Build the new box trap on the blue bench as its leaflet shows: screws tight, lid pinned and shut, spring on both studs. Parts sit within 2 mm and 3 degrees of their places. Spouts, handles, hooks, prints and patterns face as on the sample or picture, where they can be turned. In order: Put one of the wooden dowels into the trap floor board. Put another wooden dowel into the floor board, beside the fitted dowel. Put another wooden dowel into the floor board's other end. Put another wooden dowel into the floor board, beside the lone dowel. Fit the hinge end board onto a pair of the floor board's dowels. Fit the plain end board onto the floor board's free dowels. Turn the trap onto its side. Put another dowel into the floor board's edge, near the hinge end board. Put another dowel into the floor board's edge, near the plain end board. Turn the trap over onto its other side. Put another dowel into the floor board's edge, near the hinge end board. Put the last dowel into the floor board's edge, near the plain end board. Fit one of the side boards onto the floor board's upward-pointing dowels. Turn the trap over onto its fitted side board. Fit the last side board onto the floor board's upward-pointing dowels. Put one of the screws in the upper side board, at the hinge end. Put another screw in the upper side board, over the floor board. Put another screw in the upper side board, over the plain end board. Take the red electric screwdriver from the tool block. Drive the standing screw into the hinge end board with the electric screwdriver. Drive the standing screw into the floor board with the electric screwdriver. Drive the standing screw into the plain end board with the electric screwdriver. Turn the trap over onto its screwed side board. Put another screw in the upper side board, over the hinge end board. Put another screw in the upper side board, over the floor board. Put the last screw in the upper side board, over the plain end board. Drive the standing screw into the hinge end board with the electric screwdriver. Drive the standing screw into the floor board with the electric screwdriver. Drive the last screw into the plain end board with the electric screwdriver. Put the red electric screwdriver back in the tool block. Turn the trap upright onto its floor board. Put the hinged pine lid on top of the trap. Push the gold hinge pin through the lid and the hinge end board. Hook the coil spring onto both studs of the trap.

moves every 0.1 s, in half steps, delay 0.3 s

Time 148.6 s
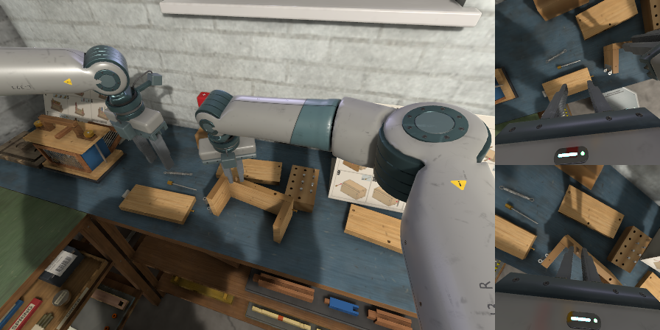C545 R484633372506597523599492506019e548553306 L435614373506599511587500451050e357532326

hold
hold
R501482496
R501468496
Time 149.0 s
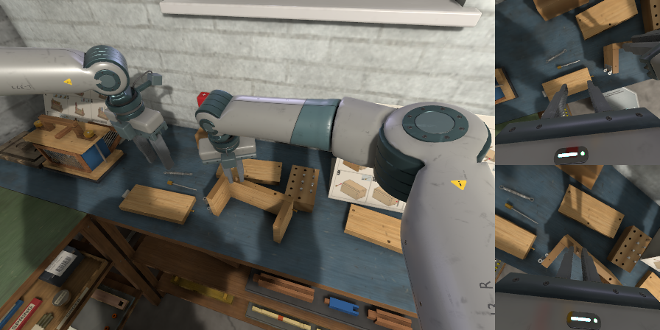C545 R484633372506597523600492506019e548553306 L435614373506599511587500451050e357532326

R508458497501504502500
R521460499499510503500e507478496
R549474509497524505500
R578486520496540508500
R615496533497558509500
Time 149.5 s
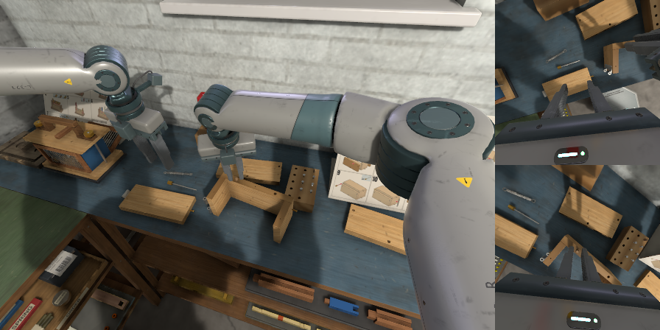C545 R484629372506597523600492506019e548551305 L435614373506599511587500451050e357532326

R639502544495570510500
R655516547495580510500e541524490
R657530546495582510500
R654544545496584508500
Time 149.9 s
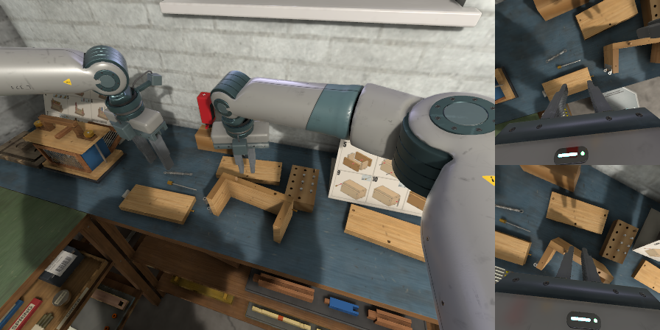C545 R495626375507598520599496486019e553549304 L435614373506599511587500451050e357532326

R652554544496582506500
R642558541497578503500
R628556537497570503500
R598542528498554501500
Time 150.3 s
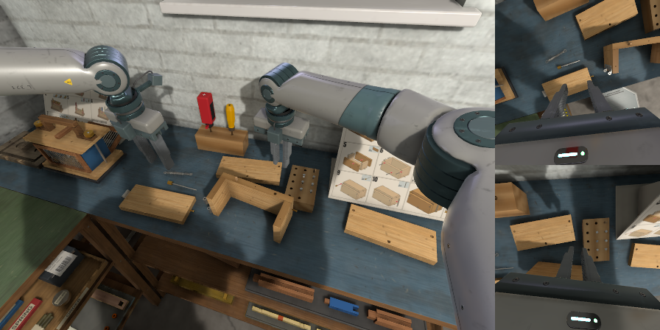C545 R521630383508599513582500443019e560554302 L435614373506599511587500451050e357532326

R567528518500538500500
R536514507
hold
hold
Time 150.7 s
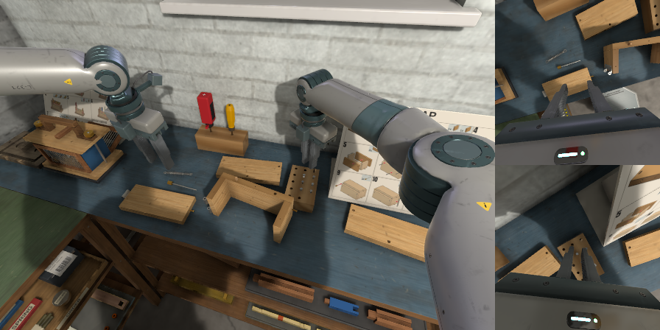C545 R543640390510599506552500414019e558563304 L435614373506599511587500451050e356532326

hold
hold
R499506496
R499514496
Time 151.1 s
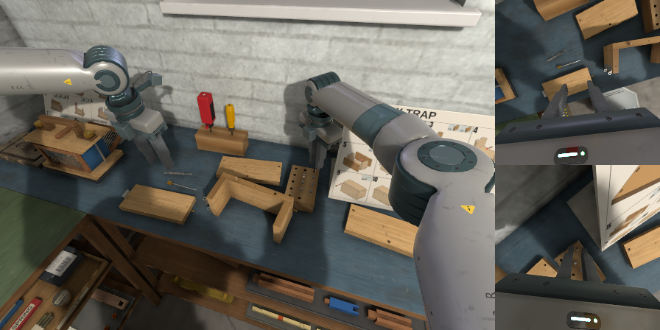C545 R547642392510599505544500410019e557566304 L435614373506599511587500451050e356532326

R499524496
R501530496
R501530496
R501524496
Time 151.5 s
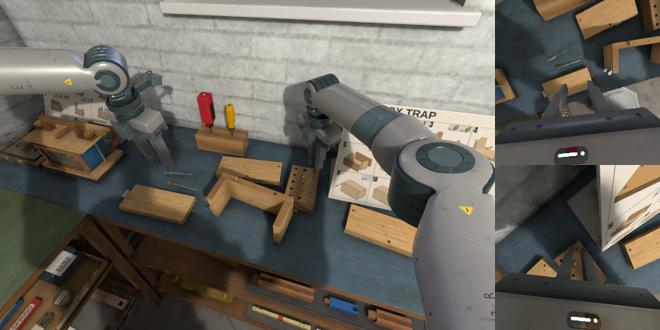C545 R547643392511599505544500410019e556566304 L435614373506599511587500451050e356532326

R501514496
Re485502505
hold
hold
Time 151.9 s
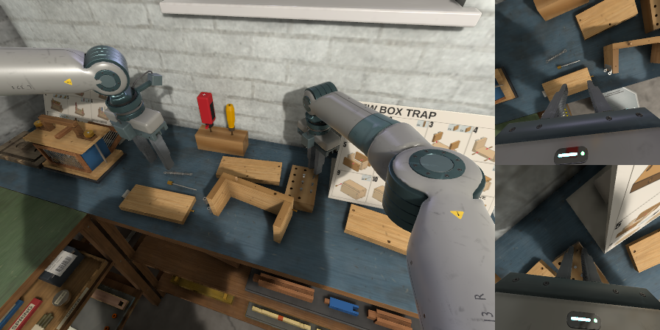C545 R547648392511599505544500410019e556569304 L435614373506599511587500451050e356532326

hold
R501496496500500500481
hold
hold
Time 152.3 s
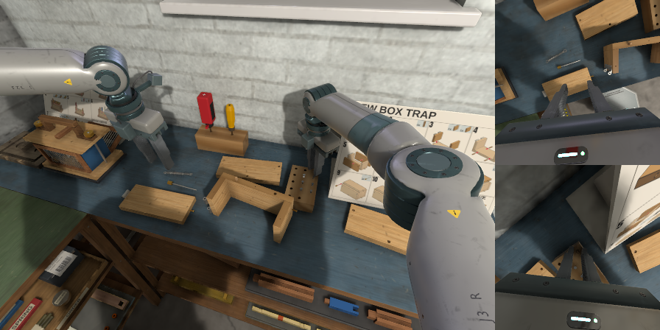C545 R547649392511599505544500410019e555569305 L435614373506599511587500451050e356532326

R501498496
hold
hold
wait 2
R500498494
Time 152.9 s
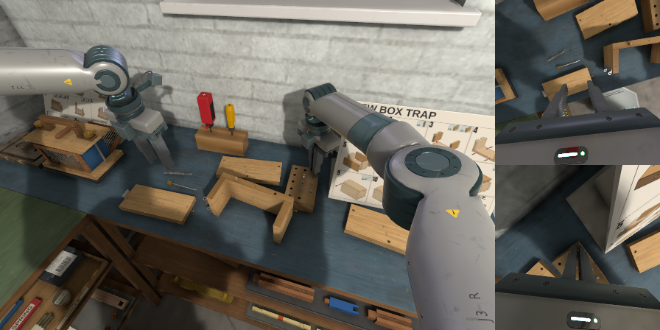C545 R547649392511599505544500410006e555569305 L435614373506599511587500451050e356532326

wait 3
R503486495
R502472493
R500450494
R497438492
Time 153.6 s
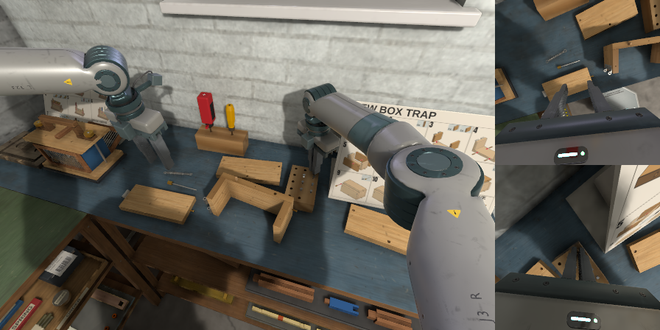C545 R547649392511599505544500410006e555569305 L435614373506599511587500451050e356532326

R488440483502498499500
R473450471501492497500
R451462449503484497500
R432464430505478496500
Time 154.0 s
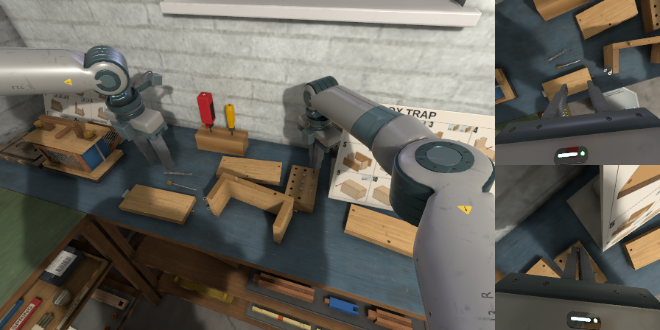C545 R547643392511599505544500410006e557565304 L435614373506599511587500451050e356532326

R414464413505474496500e551450475
R404460403505470496500
R396460398505468496500
R396462398504468494500
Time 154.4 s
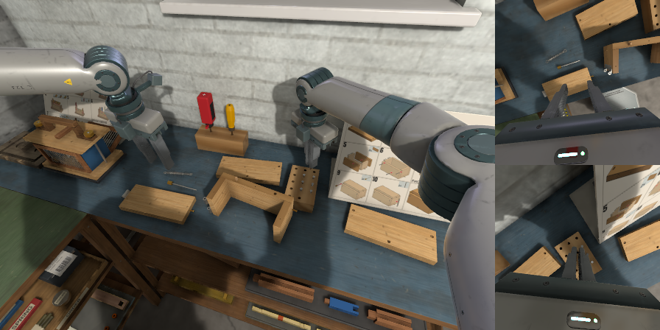C545 R540635385513599508551501414006e565558301 L435614373506599511587500451050e356532326

R404464403504470494500e496458495
R417468416503474495500
R438474434501482496500
R458482455501488497500
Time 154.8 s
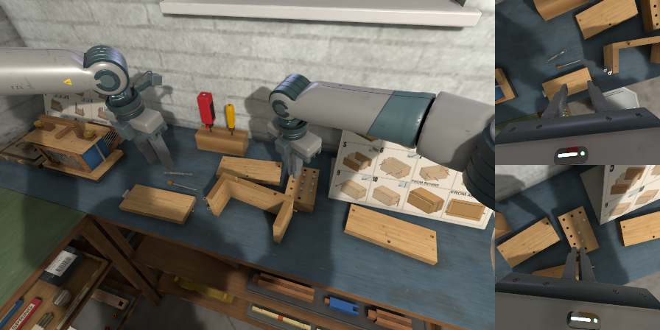C545 R523629369514598515565502424006e571549297 L435614373506599511587500451050e356532326

R477490474
R490496489500496500500
hold
hold
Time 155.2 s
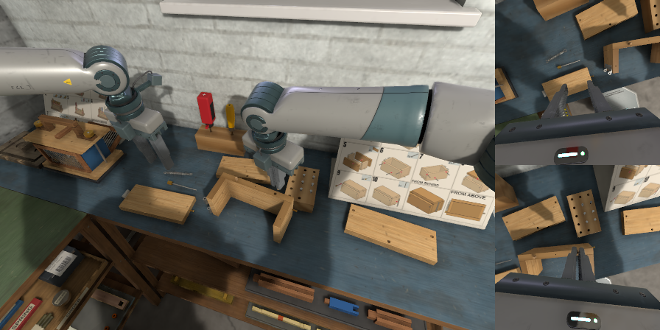C545 R512625358515597518574501433006e570543296 L435614373506599511587500451050e357532326

hold
hold
hold
hold
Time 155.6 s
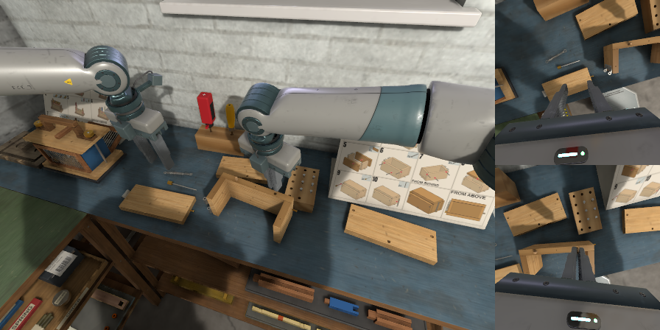C545 R510624357515597519575501434006e570543296 L435614373506599511587500451050e357532326

R502498499
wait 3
R501506496
R500514494
R500520494501500502500
R501518496
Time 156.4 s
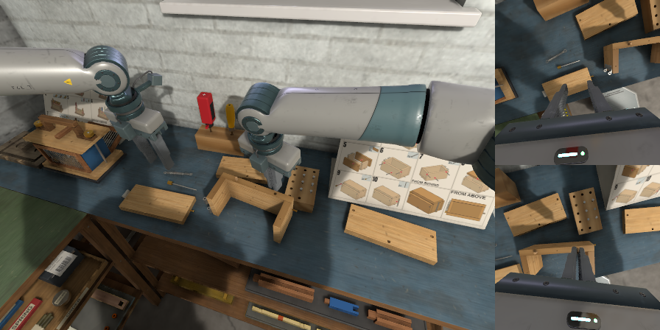C545 R510624357515597519575501434006e569543297 L435614373506599511587500451050e357532326

R501516497
R501512497
hold
hold
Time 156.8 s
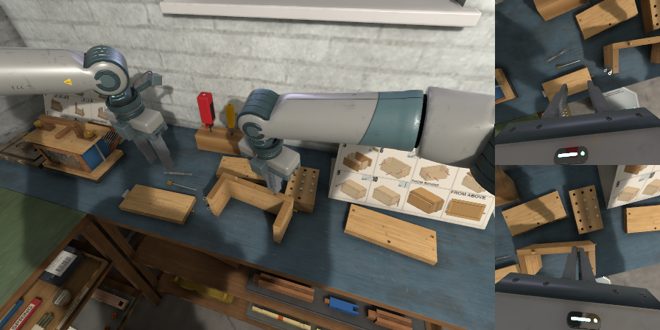C545 R510627357514597519575502434006e570545297 L435614373506599511587500451050e357532326

R502506499
hold
hold
hold
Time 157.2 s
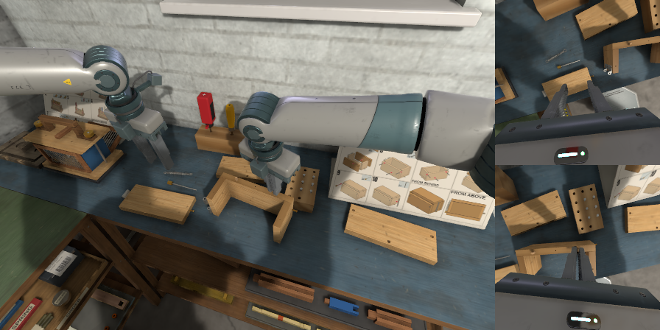C545 R510628356514597519575502434006e570545297 L435614372506599511587500451050e357532326

R501500497
R501494497
R503492497
hold
R503496497
R503502497
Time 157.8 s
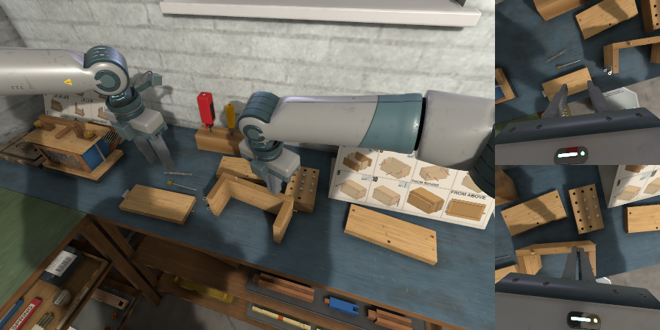C545 R510628357514597519575502434006e570545297 L435614373506599511587500451050e357532326

R503506497
R502508499
R502506499
hold
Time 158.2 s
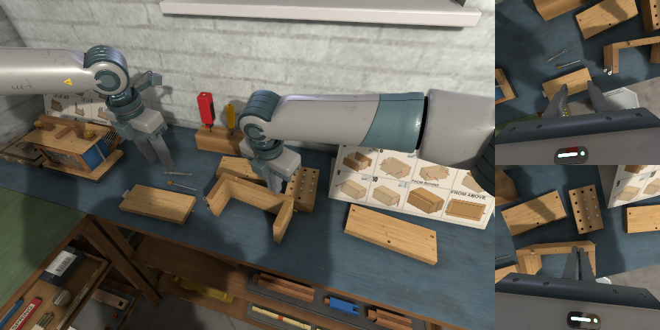C545 R510627356514597519575502434006e570545297 L435614373506599511587500451050e356532326

hold
hold
R501498497
R501494497
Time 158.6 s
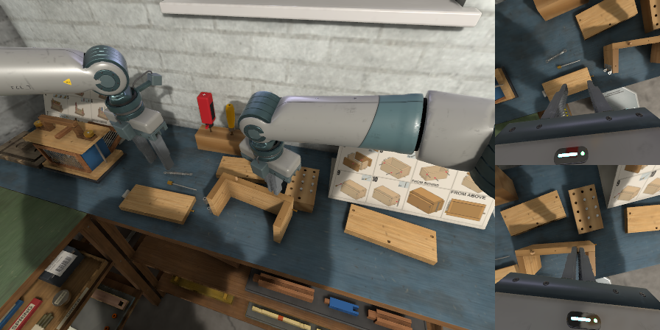C545 R510628356514597519575502434006e570546297 L435614373506599511587500451050e357532326

R499492498
hold
R499496498
R501502497
R502508499
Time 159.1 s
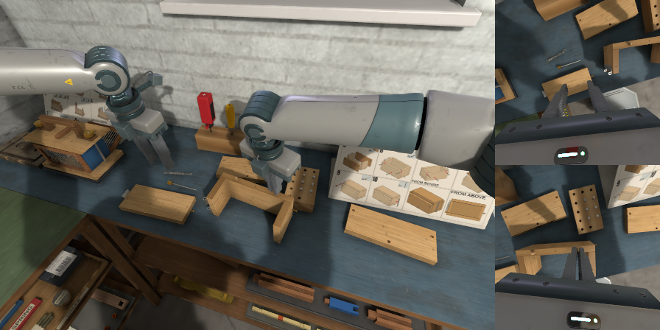C545 R510628357514597519575502434006e570546297 L435614373506599511587500451050e357532326

R502508499e493504504
R502506499
hold
hold
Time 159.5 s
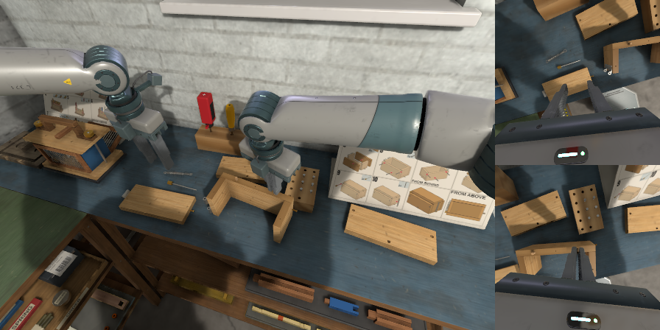C545 R510628357514597519575502434006e570546297 L435614373506599511587500451050e356532326

R501506497
R502514499
R502520499
R502526499
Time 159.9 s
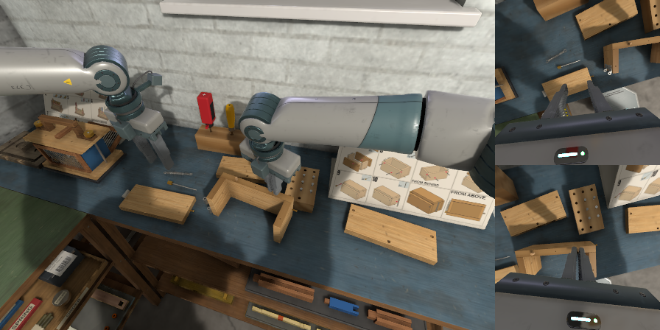C545 R510629357514597519575502434006e570545297 L435614373506599511587500451050e357532326

R503530501
R503534501
R503534501
R503536501
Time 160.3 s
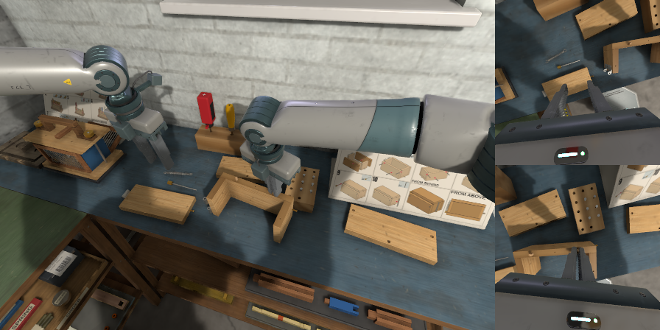C545 R511631357514597519575502434006e570547297 L435614372506599511587500451050e357532326

hold
hold
hold
R502520499
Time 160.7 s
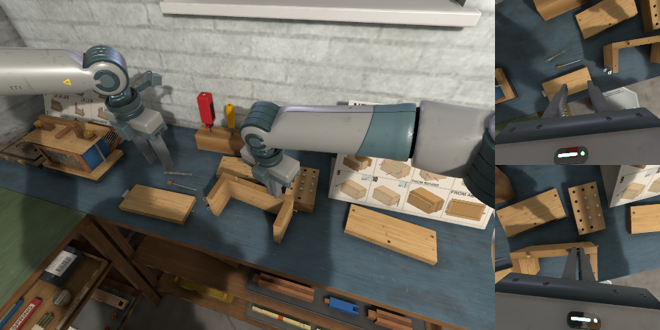C545 R511633357514597519575502434006e570549298 L435614372506599511587500451050e357532326

R502514499
R501506497500500500500
R501500496
R499498496
R499498496500500500513
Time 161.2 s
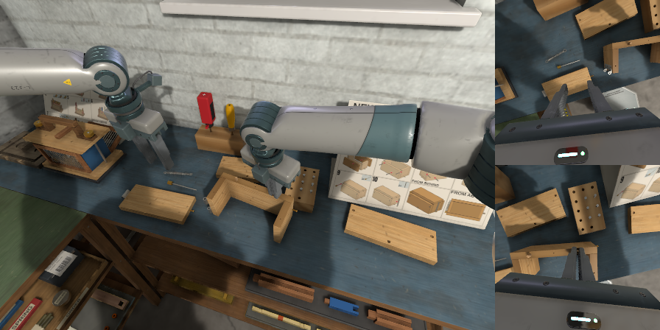C545 R511633357514597519575502434006e570549297 L435614372506599511587500451050e357532326

hold
hold
hold
hold
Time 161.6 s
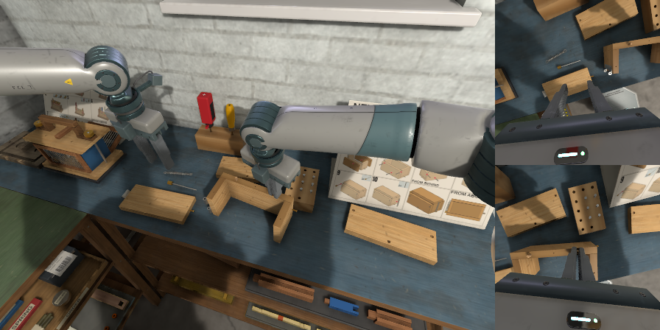C545 R511633357514597520575503434015e570548297 L435614373506599511587500451050e357532326

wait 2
R501484496
R503470495e499480496
R508460493501504502500
R520466489501510504500
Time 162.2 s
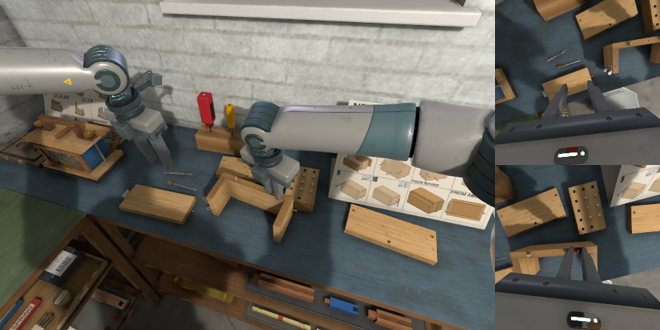C545 R510633357514597519575502434019e570548297 L435614373506599511587500451050e356532326

R545484483500522506500
R575506479499536511500
R609524472499552515500
R637536467498564518540e602532440
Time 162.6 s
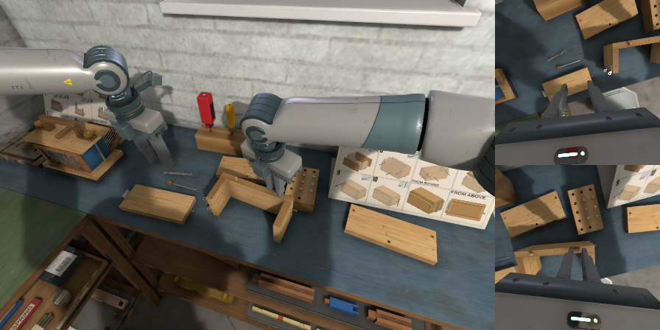C545 R511628357514597519574503433019e571545296 L435614373506599511587500451050e357532326

R652540462498572518540e605532431
R657542460496576518540e605536423
R659542459495578516540e596538421
R660542461493578517539e587536420
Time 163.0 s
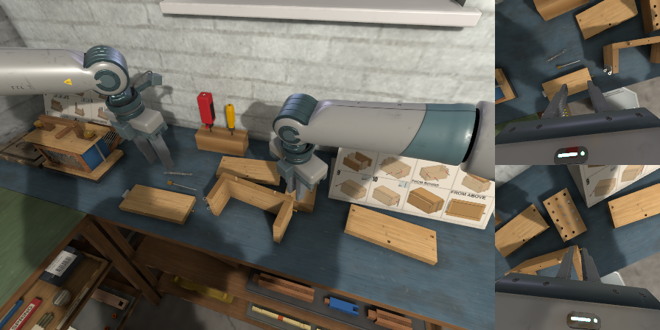C545 R527630353511598516553508416031e585548289 L435614373506599511587500451050e357532326

R662542460492578515500
R659542459492576513500
R652540462492572509500
R636534465492566509500
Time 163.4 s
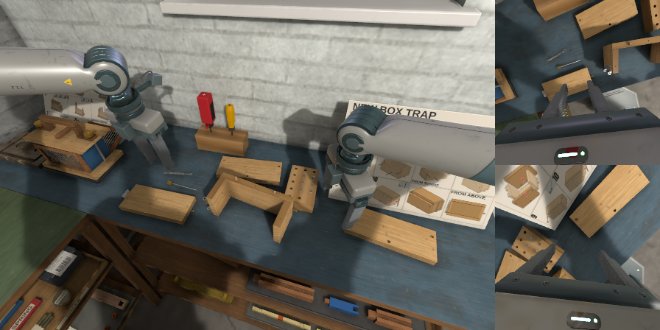C545 R553638347506599509511508401110e602553275 L435614373506599511587500451050e356532326

R605528473494552506500e528522463
R572518482495536504500e515512480 L499498498
R537508490
R515502495
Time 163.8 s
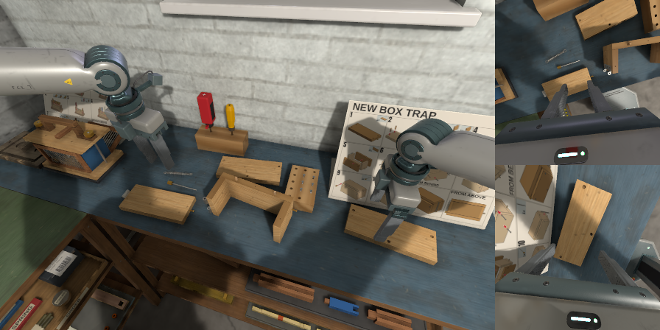C545 R579645341501600503468503405110e613559263 L435614373506599511587500451050e356532326

R503498497499502498500
hold
R499498498
hold
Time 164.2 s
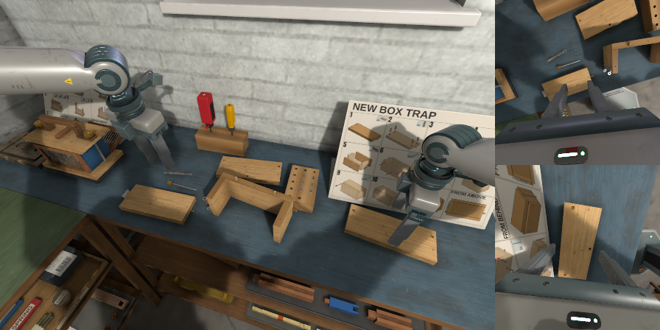C545 R588647339499600500453500411110e615560259 L435614373506599511587500451050e356532326

hold
hold
hold
R497498499
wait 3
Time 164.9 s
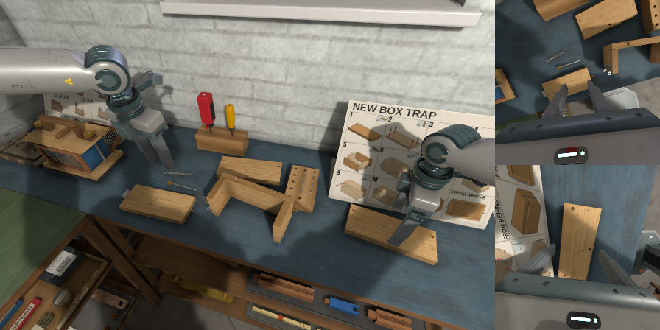C545 R589647339500600500453500412110e615560259 L435614373506599511587500451050e357532326

hold
R500508500
R500518500
R500532500
R500540500
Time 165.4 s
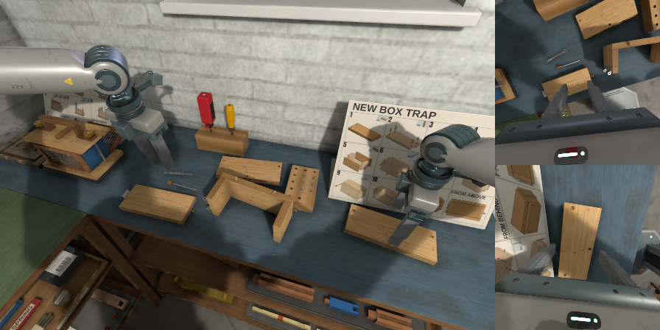C545 R588647339500600500453500412110e615560259 L435614373506599511587500451050e357532326

R500544500
R499542498
R501534497502500499500
R501528497
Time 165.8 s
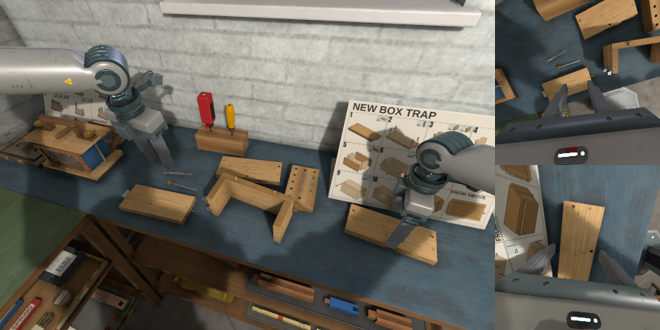C545 R588652339500600500453500412110e614563260 L435614373506599511587500451050e357532326

R499516498
R499506498
hold
R499498498500500500460
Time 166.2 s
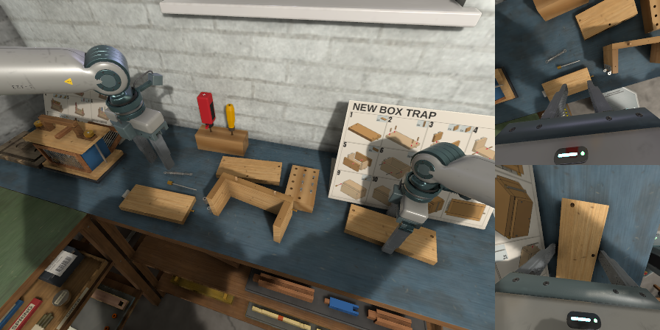C545 R589659339500600500453500412110e614566261 L435614373506599511587500451050e357532326

R499498498500500500460
R499498498500500500460
R499498498500500500490
R499498498500500500490
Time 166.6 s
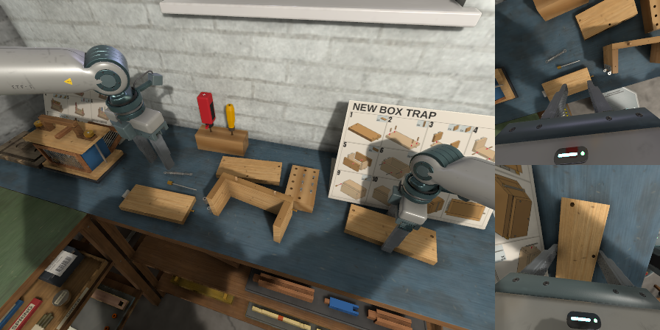C545 R588659339500600500453500412093e614567261 L435614373506599511587500451050e356532326

R499498498500500500490
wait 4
R499484498
R499468498e499482503 Le505502503
R497444499500498500500e500472500
R492430496500494500500e499462498
R480432498502482499500
R463446498502468499500
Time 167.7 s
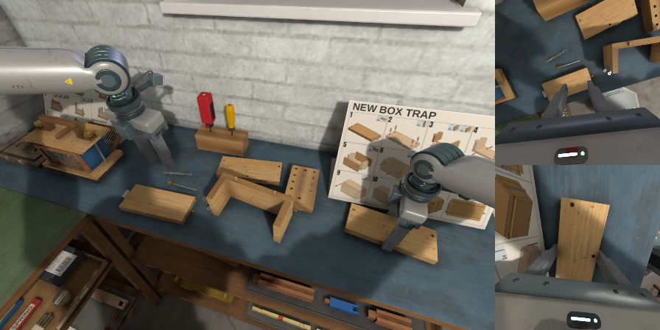C545 R588658339500600500453500412093e614566261 L435614373506599511587500451050e357532326

R441454501502448499500
R424460500501432497500
R412458502501422497500
R408458501501418497500e472478537
